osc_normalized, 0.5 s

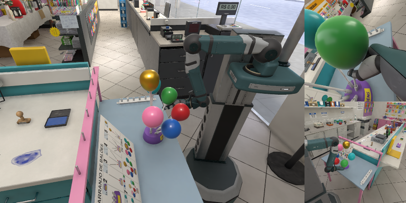R 65 -451 19, 54 -82 -16, -81 -47 -35, 2, tips 16 34 125, 16 58 126, 6 44 68. Base. Camera 878 -467 673, -80 -7 -60, -10 99 3

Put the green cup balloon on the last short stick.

[0.026, -0.013, -0.038, -0.008, 0.009, 0.016, 1.00, 0.000, 0.000, 0.000, 0.000, 0.000, 0.000, 0.000, 0.000, 0.000, 0.000, 0.000, 0.000]
